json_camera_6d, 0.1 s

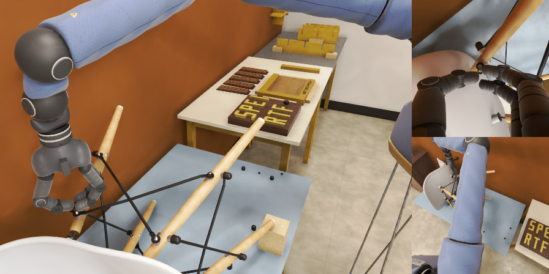R -295 158 735, 0 86 51, 87 -25 42, 1, tips 0 -14 159, 15 12 160, -15 8 159. Base. Camera 889, 0 -86 -51
{"arm": {"position": [-0.295, 0.158, 0.735], "rotation": [-0.489, -0.445, 0.750, 0.872, -0.255, 0.418], "gripper": 0.001, "thumb": [0.000, -0.014, 0.159], "index": [0.015, 0.012, 0.160], "middle": [-0.015, 0.008, 0.159]}, "base": [0.000, 0.000, 0.000]}

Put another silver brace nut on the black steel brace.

{"arm": {"position": [-0.295, 0.170, 0.742], "rotation": [-0.489, -0.446, 0.750, 0.872, -0.253, 0.418], "gripper": 0.000, "thumb": [0.000, -0.011, 0.157], "index": [0.015, 0.007, 0.157], "middle": [-0.015, 0.008, 0.159]}, "base": [0.000, 0.000, 0.000]}
